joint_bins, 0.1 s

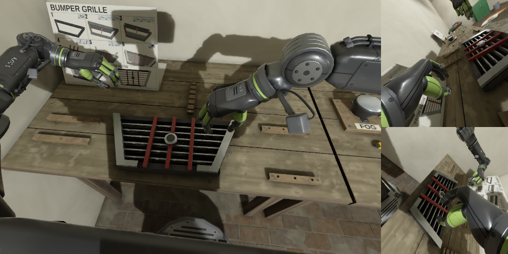R joints 103 44 -99 124 104 -48 -18, 354 -39 179, 8 0 -100, -3 100 0, 36, tips 15 21 124, 24 73 125, 6 72 126, -10 40 66, -21 39 60. L joints 67 50 -59 44 -47 89 88, 547 340 117, 7 -42 -90, -15 89 -43, 24, tips 15 -27 124, 24 -66 126, 6 -66 125, -10 -40 66, -21 -39 60. Torso joints 446. Base. Head 6 55. Camera 95 9 544, 57 6 -82, 11 -99 0

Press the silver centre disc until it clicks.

done
